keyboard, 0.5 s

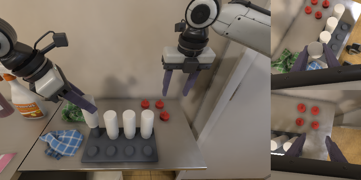R 144 279 357, 0 99 17, 100 0 -1, 64. L -152 285 298, 38 88 27, 59 0 -81, 45. Base. Head 0 37. Camera 1377, 0 60 80, 100 0 0

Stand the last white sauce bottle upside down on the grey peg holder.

L> f12 x6
